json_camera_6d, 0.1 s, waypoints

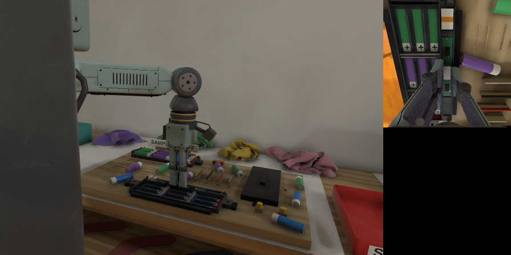R -30 130 670, -5 98 20, 35 -17 92, 11. Base. Camera 316, 5 -98 -20
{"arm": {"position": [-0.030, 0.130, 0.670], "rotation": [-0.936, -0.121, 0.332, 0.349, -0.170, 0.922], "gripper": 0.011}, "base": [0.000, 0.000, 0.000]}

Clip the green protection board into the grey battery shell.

{"arm": {"position": [-0.030, 0.131, 0.670], "rotation": [-0.933, -0.122, 0.338, 0.355, -0.168, 0.920], "gripper": 0.022}, "base": [0.000, 0.000, 0.000]}
